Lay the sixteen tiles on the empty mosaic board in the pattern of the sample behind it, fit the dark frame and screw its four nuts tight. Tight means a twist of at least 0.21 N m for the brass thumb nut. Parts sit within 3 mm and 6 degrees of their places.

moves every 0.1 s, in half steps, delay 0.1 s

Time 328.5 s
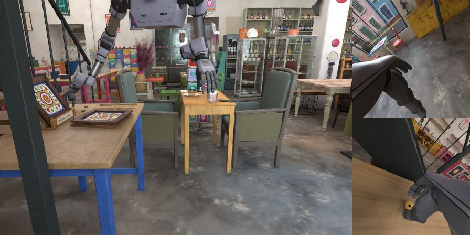C516 R303587654500600500405500532039t515520624i523574625m505574625r489540566l473538560e378479666 L528539512500600500480500598096t515512623i526395624m505394625r484394622l460398603e537500616

R509516511
R503522505
R502516499
hold
hold
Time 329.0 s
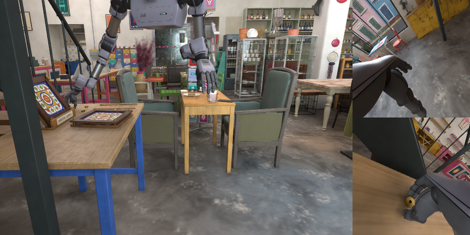C516 R304591656500600500405500532039t515520624i523574625m505574625r489540566l473538560e380482664 L528539512500600500480500598096t515512623i526395624m505394625r484394622l460398603e537500616

R500502500t500502500i500499500m500498500
R500504500t500505500i500496500m500495500
hold
R500502500t500504500i500496500m500495500
Rt500504500i500496500m500495500
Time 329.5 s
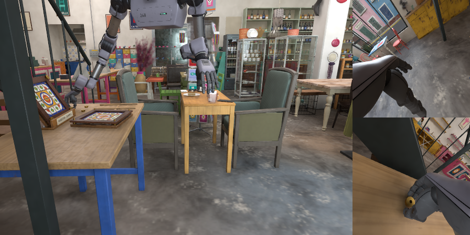C516 R304591656500600500405500532030t515525624i523570625m505569625r489540566l473538560e380483663 L528539512500600500480500598096t515512623i526395624m505394625r484394622l460398603e537500616

Ri500496500m500495500
Rt500504500i500496500m500495500
Rt500504500i500496500m500495500
Rt500499500i500496500m500499500
R500500500i500496500m500500499
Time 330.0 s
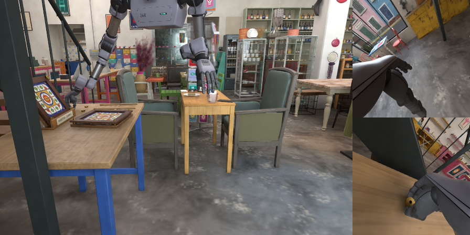C516 R304591656500600500405500532023t515527625i522565625m505564626r489540566l473538560e380483663 L528539512500600500480500598096t515512623i526395624m505394625r484394622l460398603e537500616

Rt501506499i500499500m500497499l500500499
R502498499t501513497i500498499m500494498r500500497l500500497
R507488488500494500500
R515476476500488500500i500496499r500500497
R531452453500476500500i500494499m500493498r500500497l500500498
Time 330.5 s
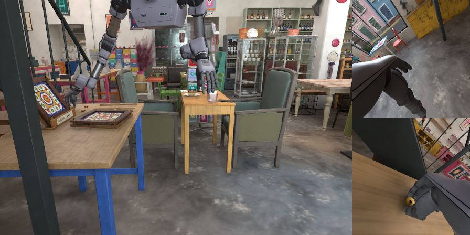C516 R306589653500600500404500528021t515529624i522565625m505563626r489540563l473538557e380480666 L528539512500600500480500598096t515512623i526395624m505394625r484394622l460398603e537500616

R547434430500466500500t500511497m500493497r500500497l500500498
R563432410499456498500t501512497i499493498m500492497l500500498
R569446398499450498500t501514497r500500497l500500498
R575464390499446498500t501514496m500492497l500501498
R575484390499446498500t501515496r500501497l500501498
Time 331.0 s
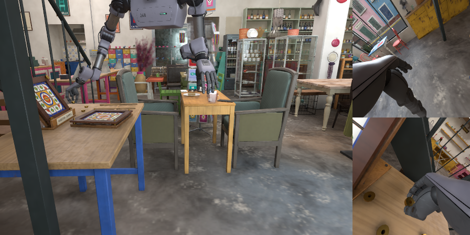C516 R321575631500600501400500490020t515528624i522564625m505563625r489540559l473538554e377465676 L528539512500600500480500598096t515512623i526395624m505394625r484394622l460398603e537500616

R573496393499444498500l500501498
R573500389497438499500
R561500394497430499500r500501499l500501498
R550500402499424498500
R539498414499428498500
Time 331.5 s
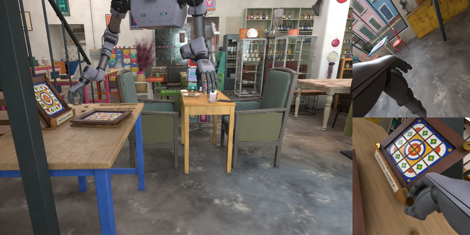C516 R338574605500600500421500438020t515529624i522564625m505563625r488542557l472539551e383472675 L528539512500600500480500598096t515512623i526395624m505394625r484394622l460398603e537500616

R532498426499436498500t501514496r500501499l500501500
R522500450498456501500
R509500474498478501500
hold
hold
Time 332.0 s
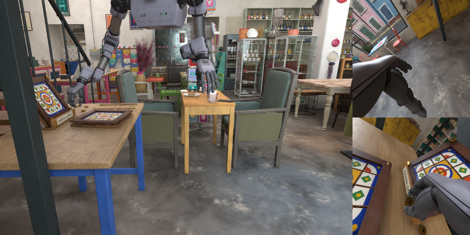C516 R343574594500600500446499416020t515529624i522564625m505563625r488543556l472540551e384476672 L528539512500600500480500598096t515512623i526395624m505394625r484394622l460398603e537500616

R500500500
hold
R502500496500496500500
R507500478500476500500
R513500458502456499500
R518498445500442500500
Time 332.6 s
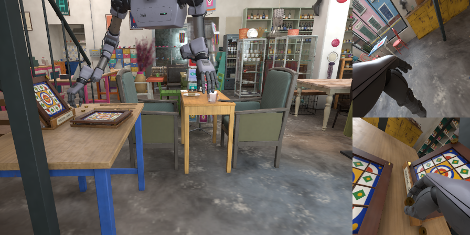C516 R344574591500600500455499411020t515529624i522564625m505563625r488543556l472540551e383478670 L528539512500600500480500598096t515512623i526395624m505394625r484394622l460398603e537500616

R521498445500438500500
R521500445500434500500
R519500442502430499500
R520498436502420499500
R517496436502412499500
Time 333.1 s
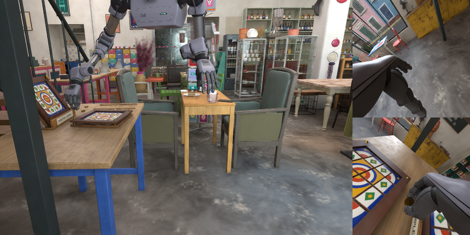C516 R349575576499600500511500401020t515529624i522564625m505563625r488543556l472540551e372480659 L528539512500600500480500598096t515512623i526395624m505394625r484394622l460398603e537500616

R516496434502404499500
R511496437501402497500
R507498442501398497500
R502500446502396499500
R497500449503396501500
